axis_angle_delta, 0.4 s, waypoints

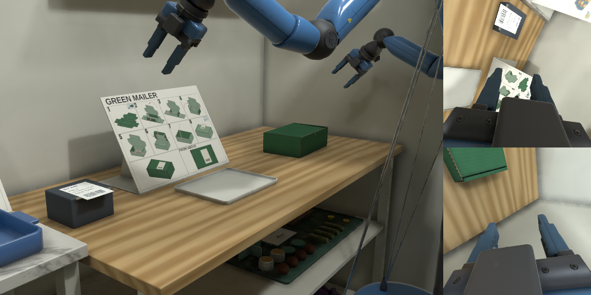R 412 -239 1090, 71 0 -70, 70 0 71, 66. L 405 788 1203, 59 16 -79, 76 20 61, 48. Base. Camera -333 1518 1255, 59 -77 -24, -79 -61 0

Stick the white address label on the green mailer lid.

right position: -0.1 0.1 0.0; rotation: -0.79 -0.61 -0.07 0.1
left position: 0.0 0.1 0.0; rotation: -0.75 -0.65 -0.11 0.1
base: -2.3 2.7 -2.2
